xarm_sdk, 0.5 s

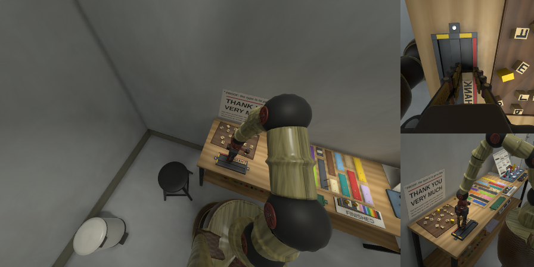R 475 102 39, 0 0 -100, 100 -8 0, 29. Base. Camera 45 212 956, 53 14 -84, 26 -96 0
arm.set_servo_cartesian([475.4, 102.1, 39.1, -179.9, 0.1, 85.5])
arm.set_gripper_position(188)
base.move(0.0, 0.0, 0.0)

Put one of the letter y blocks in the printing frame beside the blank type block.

arm.set_servo_cartesian([476.5, 103.0, 59.4, -179.9, 0.2, 85.0])
arm.set_gripper_position(213)
base.move(0.2, 0.1, 0.0)
